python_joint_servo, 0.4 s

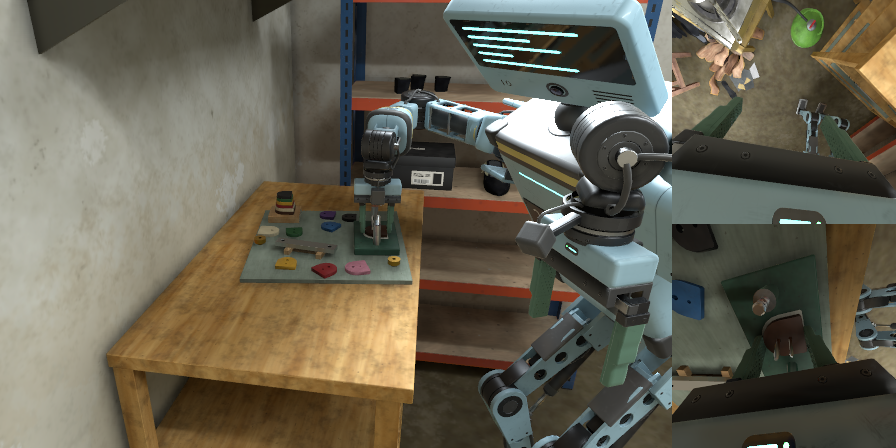R joints 135 72 -106 129 -89 85 -17, 400 -318 48, 0 0 -100, -96 28 0, 53. L joints 15 116 34 106 118 -96 29, 429 418 244, 0 0 -100, 0 -100 0, 110. Torso joints 328. Base. Camera 786 801 575, -23 -89 -40, -97 25 0
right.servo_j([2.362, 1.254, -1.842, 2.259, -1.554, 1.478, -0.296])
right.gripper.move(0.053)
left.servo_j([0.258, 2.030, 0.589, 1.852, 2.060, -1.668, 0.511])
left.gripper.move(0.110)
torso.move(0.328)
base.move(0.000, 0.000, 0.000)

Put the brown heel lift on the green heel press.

right.servo_j([2.352, 1.253, -1.845, 2.257, -1.563, 1.470, -0.296])
right.gripper.move(0.064)
